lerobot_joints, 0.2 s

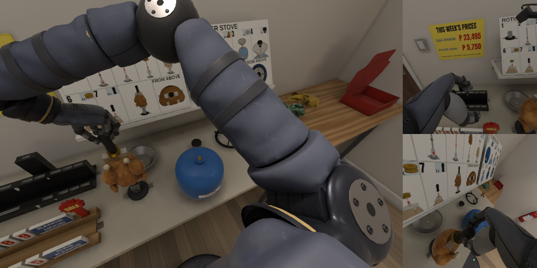R joints 121 -2 -118 75 111 -107 151, 528 -34 345, 1 0 -100, 4 -100 0, 21, tips 14 30 124, 22 66 125, 5 65 125, -10 43 56, -22 42 51. L joints 54 71 -44 123 64 -52 65, 540 222 339, 21 -53 -82, -98 -9 -19, 53, tips 15 -13 124, 23 -81 125, 6 -81 125, -10 -41 66, -21 -39 60. Torso joints 709. Base. Head -40 45. Camera 113 -52 663, 54 -46 -71, -64 -77 0
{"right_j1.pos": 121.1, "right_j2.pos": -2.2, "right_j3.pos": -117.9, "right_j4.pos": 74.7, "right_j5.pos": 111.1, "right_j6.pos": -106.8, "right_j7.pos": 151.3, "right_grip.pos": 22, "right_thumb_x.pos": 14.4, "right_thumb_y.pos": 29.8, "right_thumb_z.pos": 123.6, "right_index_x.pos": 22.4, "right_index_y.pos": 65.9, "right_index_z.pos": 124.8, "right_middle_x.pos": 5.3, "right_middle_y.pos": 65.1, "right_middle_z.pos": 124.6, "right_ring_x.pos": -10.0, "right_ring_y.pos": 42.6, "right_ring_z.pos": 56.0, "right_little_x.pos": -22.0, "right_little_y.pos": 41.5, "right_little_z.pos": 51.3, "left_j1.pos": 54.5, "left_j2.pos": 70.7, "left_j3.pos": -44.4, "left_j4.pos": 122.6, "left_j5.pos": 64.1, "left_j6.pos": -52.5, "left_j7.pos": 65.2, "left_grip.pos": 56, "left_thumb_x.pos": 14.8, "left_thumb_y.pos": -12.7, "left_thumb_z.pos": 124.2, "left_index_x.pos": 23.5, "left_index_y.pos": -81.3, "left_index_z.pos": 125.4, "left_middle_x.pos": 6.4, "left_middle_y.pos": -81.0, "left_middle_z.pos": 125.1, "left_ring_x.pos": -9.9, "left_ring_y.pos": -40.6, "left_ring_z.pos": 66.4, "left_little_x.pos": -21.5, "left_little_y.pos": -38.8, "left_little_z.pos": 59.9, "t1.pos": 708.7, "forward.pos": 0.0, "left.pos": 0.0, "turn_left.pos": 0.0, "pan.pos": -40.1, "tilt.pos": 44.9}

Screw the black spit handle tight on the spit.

{"right_j1.pos": 116.8, "right_j2.pos": -4.9, "right_j3.pos": -118.3, "right_j4.pos": 62.1, "right_j5.pos": 120.6, "right_j6.pos": -115.1, "right_j7.pos": 167.1, "right_grip.pos": 6, "right_thumb_x.pos": 19.9, "right_thumb_y.pos": 70.0, "right_thumb_z.pos": 103.3, "right_index_x.pos": 20.4, "right_index_y.pos": 44.6, "right_index_z.pos": 116.7, "right_middle_x.pos": 5.1, "right_middle_y.pos": 44.9, "right_middle_z.pos": 115.3, "right_ring_x.pos": -10.2, "right_ring_y.pos": 42.8, "right_ring_z.pos": 55.8, "right_little_x.pos": -21.4, "right_little_y.pos": 41.7, "right_little_z.pos": 52.0, "left_j1.pos": 54.3, "left_j2.pos": 70.9, "left_j3.pos": -44.4, "left_j4.pos": 122.8, "left_j5.pos": 64.2, "left_j6.pos": -52.2, "left_j7.pos": 65.3, "left_grip.pos": 56, "left_thumb_x.pos": 14.8, "left_thumb_y.pos": -12.5, "left_thumb_z.pos": 124.2, "left_index_x.pos": 23.3, "left_index_y.pos": -81.3, "left_index_z.pos": 125.4, "left_middle_x.pos": 6.3, "left_middle_y.pos": -81.2, "left_middle_z.pos": 125.1, "left_ring_x.pos": -9.9, "left_ring_y.pos": -40.7, "left_ring_z.pos": 66.5, "left_little_x.pos": -21.2, "left_little_y.pos": -39.3, "left_little_z.pos": 59.3, "t1.pos": 709.6, "forward.pos": -0.1, "left.pos": 0.0, "turn_left.pos": 0.0, "pan.pos": -39.9, "tilt.pos": 44.9}
